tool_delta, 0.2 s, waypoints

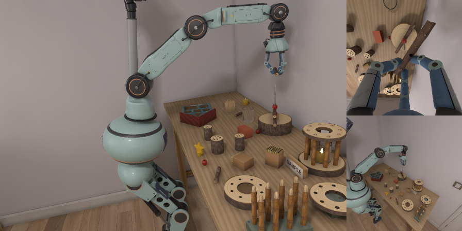R 444 282 1162, 1 100 1, 96 -1 -30, 25, tips 0 -14 147, 20 12 147, -20 13 147. Base. Camera 584, -4 35 93, 99 12 0

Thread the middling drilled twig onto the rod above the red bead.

R482508518500499504485t500517491i496488497m504488496 B500500500
